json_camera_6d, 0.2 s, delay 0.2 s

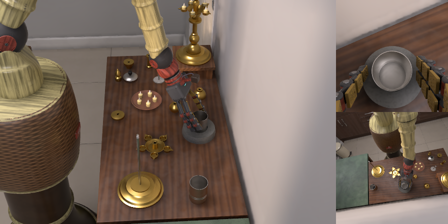R 113 25 1682, 49 76 42, -34 61 -71, 82. Camera 1980, 1 -75 -66
{"arm": {"position": [0.113, 0.025, 1.682], "rotation": [0.799, -0.209, -0.565, -0.343, 0.614, -0.711], "gripper": 0.082}}

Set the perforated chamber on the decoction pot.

{"arm": {"position": [0.112, 0.020, 1.678], "rotation": [0.798, -0.208, -0.565, -0.343, 0.614, -0.711], "gripper": 0.082}}
